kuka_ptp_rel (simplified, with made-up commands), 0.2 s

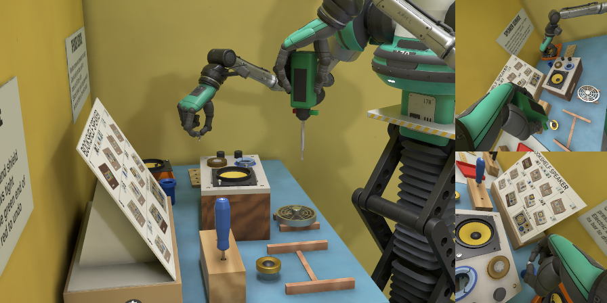R joints -1 41 14 114 49 -78 -6, 442 -365 202, 0 0 -100, 97 23 0, 0, tips 17 35 107, 19 53 108, 6 44 66, -10 42 59, -21 41 54. L joints 67 35 -46 114 77 -87 6, 418 29 394, 0 0 -100, -48 88 0, 36, tips 16 -21 124, 22 -72 126, 4 -72 125, -13 -68 121, -28 -66 109. Torso joints 372. Base. Camera 1107 858 593, -50 -81 -30, -85 53 -2

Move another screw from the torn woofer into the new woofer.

R: PTP_REL {A1 -0.66, A2 -3.49, A3 -5.91, A4 4.12, A5 -9.88, A6 0.61, A7 9.73}
R: SET_middle({middle_x 0.0, middle_y 0.0, middle_z -1.1})
R: SET_little({little_x -0.2, little_y 0.2, little_z -1.1})
L: GRIP(20.5)
